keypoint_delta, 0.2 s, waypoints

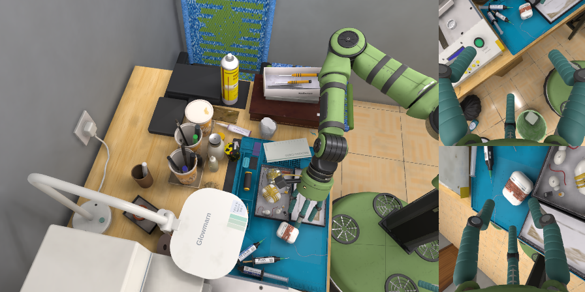R 198 868 231, -22 83 -52, -59 31 75, 55. L 367 729 -1, -65 63 42, 45 -13 89, 102. Camera 949, -3 88 47, 100 3 0

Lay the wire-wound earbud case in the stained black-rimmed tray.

R480552467487470466462489501 L500500500
